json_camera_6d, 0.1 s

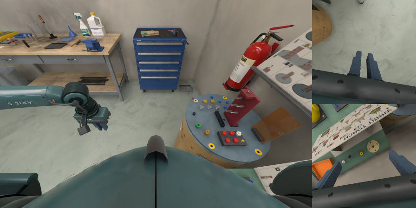R 720 202 154, -14 61 78, 30 -72 62, 110. L -244 107 477, 0 66 75, -100 1 0, 14. Base. Head 0 49. Camera 625, 0 -66 -75
{"right": {"position": [0.720, 0.202, 0.154], "rotation": [-0.942, -0.326, 0.081, 0.303, -0.724, 0.620], "gripper": 0.110}, "left": {"position": [-0.244, 0.107, 0.477], "rotation": [0.009, 0.753, -0.658, -1.000, 0.009, -0.003], "gripper": 0.014}, "base": [0.000, 0.000, 0.000], "head": [-0.001, 0.850]}

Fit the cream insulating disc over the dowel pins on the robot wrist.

{"right": {"position": [0.720, 0.218, 0.172], "rotation": [-0.942, -0.326, 0.080, 0.303, -0.724, 0.620], "gripper": 0.110}, "left": {"position": [-0.244, 0.123, 0.495], "rotation": [0.009, 0.754, -0.657, -1.000, 0.009, -0.004], "gripper": 0.014}, "base": [0.000, 0.000, 0.000], "head": [-0.002, 0.849]}
